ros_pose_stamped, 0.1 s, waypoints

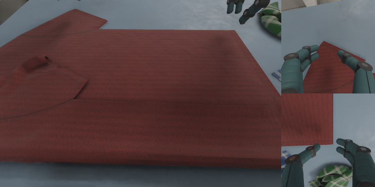R 569 -263 862, 0 0 -100, 100 -1 0, 39, tips 0 -28 145, 12 28 147, -12 28 147. L 682 227 866, 43 0 -90, -19 -98 -9, 45, tips 0 31 145, 12 -31 147, -12 -31 147. Base. Head 0 54. Camera 181 0 1033, 58 0 -81, 0 -100 0
right_pose: {position: {x: 0.5686, y: -0.2629, z: 0.8619}, orientation: {x: 0.709, y: 0.705, z: -0.001, w: 0.001}}
right_gripper: {position: 0.0388}
right_thumb: {thumb_x: 0.0000, thumb_y: -0.0280, thumb_z: 0.1451}
right_index: {index_x: 0.0115, index_y: 0.0279, index_z: 0.1468}
right_middle: {middle_x: -0.0115, middle_y: 0.0279, middle_z: 0.1468}
left_pose: {position: {x: 0.6821, y: 0.2269, z: 0.8661}, orientation: {x: -0.970, y: 0.102, z: -0.218, w: 0.022}}
left_gripper: {position: 0.0449}
left_thumb: {thumb_x: 0.0000, thumb_y: 0.0313, thumb_z: 0.1454}
left_index: {index_x: 0.0115, index_y: -0.0307, index_z: 0.1468}
left_middle: {middle_x: -0.0115, middle_y: -0.0307, middle_z: 0.1468}
base: {forward: 0.0000, left: 0.0000, turn_left: 0.000}
head: {pan: -0.002, tilt: 0.949}

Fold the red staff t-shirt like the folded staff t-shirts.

right_pose: {position: {x: 0.5729, y: -0.2635, z: 0.8406}, orientation: {x: 0.713, y: 0.701, z: 0.000, w: 0.002}}
right_gripper: {position: 0.0398}
right_thumb: {thumb_x: 0.0000, thumb_y: -0.0292, thumb_z: 0.1452}
right_index: {index_x: 0.0115, index_y: 0.0283, index_z: 0.1461}
right_middle: {middle_x: -0.0115, middle_y: 0.0283, middle_z: 0.1462}
left_pose: {position: {x: 0.6991, y: 0.2267, z: 0.8407}, orientation: {x: -0.975, y: 0.017, z: -0.220, w: 0.003}}
left_thumb: {thumb_x: 0.0000, thumb_y: 0.0312, thumb_z: 0.1452}
left_index: {index_x: 0.0115, index_y: -0.0303, index_z: 0.1468}
left_middle: {middle_x: -0.0115, middle_y: -0.0304, middle_z: 0.1469}
base: {forward: -0.0003, left: 0.0000, turn_left: 0.000}
head: {pan: -0.002, tilt: 0.943}
